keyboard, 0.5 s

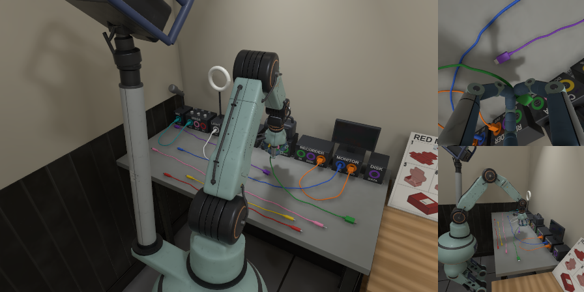R 206 704 995, 3 99 14, 24 -15 96, 0, tips 0 -2 131, 11 7 131, -9 4 130. Base. Camera 786, -2 54 84, 100 4 0

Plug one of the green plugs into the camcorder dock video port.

> d14 f45 w17 e4 x1
